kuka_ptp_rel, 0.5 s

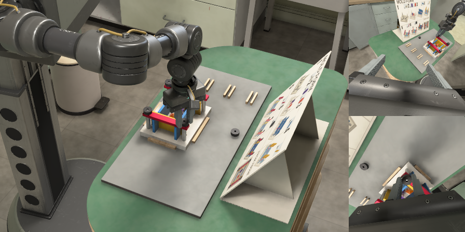R joints 100 21 -112 103 -70 5 34, 508 -162 106, 0 0 -100, -68 -73 0, 25. L joints 50 74 -25 111 -67 21 -107, 510 370 294, 43 -68 -59, -85 -53 0, 110. Torso joints 807. Base. Camera 821 -1314 1246, -21 70 -68, 96 28 -1

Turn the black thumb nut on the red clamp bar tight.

R: PTP_REL {A1 0.34, A2 0.13, A3 -0.56, A4 0.34, A5 0.77, A6 -0.07, A7 60.31}
R: GRIP(20.4)
L: PTP_REL {A1 0.13, A2 -0.07, A3 -0.03, A4 -0.05, A5 -0.12, A6 -0.02, A7 0.01}
